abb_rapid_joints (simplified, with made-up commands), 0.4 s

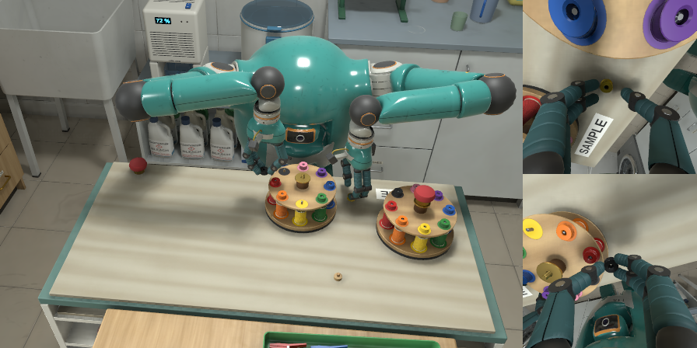R joints 130 66 -64 122 -62 100 21, 377 -114 119, 1 -1 -100, -38 -93 1, 11, tips 0 -15 145, 12 14 146, -12 12 146. L joints 134 68 -82 129 -69 84 -75, 372 108 43, 0 0 -100, -96 -27 0, 30, tips 0 24 145, 12 -23 146, -12 -23 146. Torso joints 357. Base. Camera 1326 -158 920, -76 3 -65, 3 100 1
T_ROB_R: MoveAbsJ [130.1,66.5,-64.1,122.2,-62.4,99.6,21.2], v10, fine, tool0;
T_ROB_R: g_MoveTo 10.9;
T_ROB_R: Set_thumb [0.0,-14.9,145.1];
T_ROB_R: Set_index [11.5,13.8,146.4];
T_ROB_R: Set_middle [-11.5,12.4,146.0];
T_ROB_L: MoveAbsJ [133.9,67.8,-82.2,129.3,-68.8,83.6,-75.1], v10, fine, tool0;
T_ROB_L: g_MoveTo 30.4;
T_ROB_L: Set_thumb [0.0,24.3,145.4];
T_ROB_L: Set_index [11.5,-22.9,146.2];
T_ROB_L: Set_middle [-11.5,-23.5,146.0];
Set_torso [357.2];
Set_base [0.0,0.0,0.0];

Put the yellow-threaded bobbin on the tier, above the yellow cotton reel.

T_ROB_R: MoveAbsJ [134.2,57.8,-65.0,121.1,-61.0,97.4,29.5], v150, fine, tool0;
T_ROB_R: g_MoveTo 0.0;
T_ROB_R: Set_thumb [0.0,-9.9,143.1];
T_ROB_R: Set_index [11.5,7.8,144.4];
T_ROB_R: Set_middle [-11.5,9.4,145.0];
T_ROB_L: MoveAbsJ [134.0,67.8,-82.1,129.3,-68.7,83.6,-75.1], v10, fine, tool0;
T_ROB_L: g_MoveTo 30.6;
T_ROB_L: Set_thumb [0.0,23.6,145.3];
T_ROB_L: Set_index [11.5,-22.8,146.2];
T_ROB_L: Set_middle [-11.5,-23.6,146.0];
Set_base [0.0,0.1,0.0];
